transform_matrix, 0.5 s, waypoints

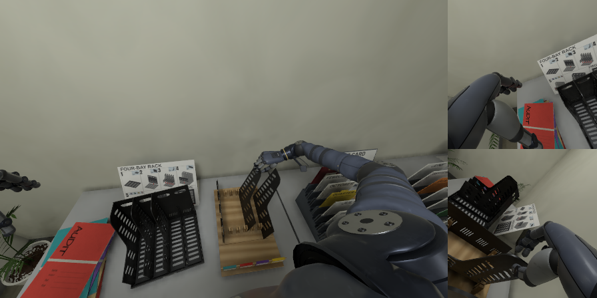R 486 -419 1040, 21 34 -92, 28 88 39, 20, tips 15 29 124, 23 64 126, 6 64 125, -10 40 66, -22 39 59. L 470 309 1328, 0 0 -100, -100 0 0, 96, tips 15 12 123, 21 -106 124, 4 -106 125, -12 -107 122, -28 -104 102. Base. Head -26 43. Camera 125 -36 1653, 66 -32 -68, -43 -90 0
right matrix: -0.937 0.276 0.213 0.486 0.336 0.879 0.338 -0.419 -0.094 0.388 -0.917 1.040; gripper: 0.020; thumb: 0.015 0.029 0.124; index: 0.023 0.064 0.126; middle: 0.006 0.064 0.125; ring: -0.010 0.040 0.066; little: -0.022 0.039 0.059
left matrix: 0.002 -1.000 -0.001 0.470 -1.000 -0.002 0.002 0.309 -0.002 0.001 -1.000 1.328; gripper: 0.096; thumb: 0.015 0.012 0.123; index: 0.021 -0.106 0.124; middle: 0.004 -0.106 0.125; ring: -0.012 -0.107 0.122; little: -0.028 -0.104 0.102
base: 0.000 0.000 0.000
head: -0.449 0.752

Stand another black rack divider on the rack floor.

right matrix: -0.935 0.283 0.215 0.487 0.343 0.877 0.337 -0.413 -0.093 0.389 -0.917 1.022; gripper: 0.016; thumb: 0.015 0.033 0.124; index: 0.023 0.059 0.126; middle: 0.006 0.060 0.125; little: -0.021 0.039 0.060
left matrix: 0.002 -1.000 -0.001 0.469 -1.000 -0.002 0.001 0.309 -0.001 0.001 -1.000 1.328
